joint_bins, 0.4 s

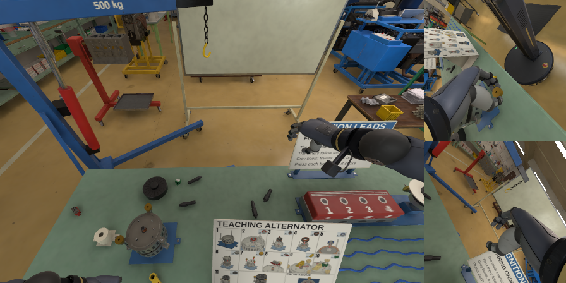R joints 71 86 -79 130 46 -37 29, 501 -300 1203, 40 -7 -92, 80 51 31, 39, tips 15 20 124, 24 74 126, 6 74 126, -10 40 66, -21 39 60. L joints -31 85 -38 126 64 -21 -71, 159 299 906, 17 12 -98, 20 97 16, 19, tips 15 -29 124, 24 -63 125, 6 -63 125, -10 -42 56, -22 -42 51. Torso joints 891. Base. Camera 131 -3 1604, 69 -2 -72, -3 -100 0

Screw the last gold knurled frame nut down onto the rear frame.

128 128 128 128 128 128 128 104 128 128 128 128 128 128 128 128 128 128 128 128 128 128 128 101 120 157 165 29 136 248 11 128 128 128 128 128 128 128 128 128 128 128 128 128 128 128 128 128 128 128
